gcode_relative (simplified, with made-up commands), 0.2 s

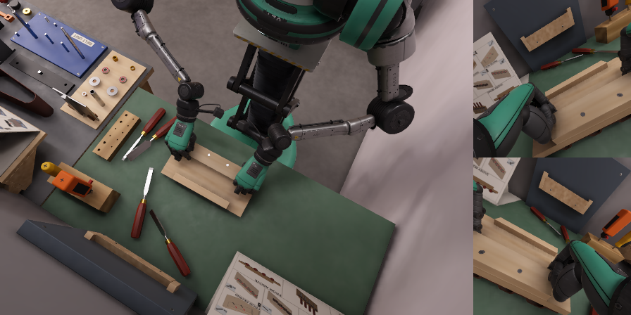R 450 -85 863, 17 19 -97, 98 0 18, 0, tips 21 44 80, 17 48 125, 6 44 75, -10 40 66, -22 39 60. L 449 97 863, 17 -19 -97, -98 0 -17, 0, tips 21 -44 80, 18 -47 124, 6 -44 74, -10 -40 66, -22 -39 60. Base. Camera 652 175 1732, -30 -13 -94, -49 87 4

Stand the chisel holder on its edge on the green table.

M100 (base) -6.3 0.0 0.0
